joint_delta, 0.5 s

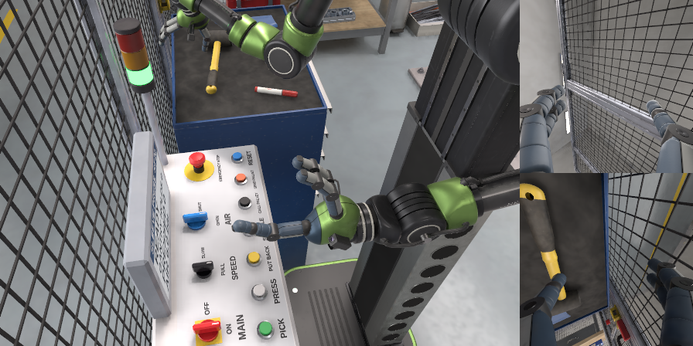R joints 40 14 100 -29 -114 -44, 443 -595 1090, 35 -35 -87, 93 6 35, 116, tips 0 -68 146, 12 66 147, -12 66 147. L joints 0 -61 137 1 12 1, 314 221 1314, 79 1 61, 61 -1 -79, 116, tips 0 68 146, 12 -66 147, -12 -66 147. Torso joints 822. Camera 375 541 1734, -9 -66 -75, -99 15 -1

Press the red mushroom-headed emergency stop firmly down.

R500355711620554636462t500521500i500479499m500479499 L490508537597332540462t500479500i500521499m500521499
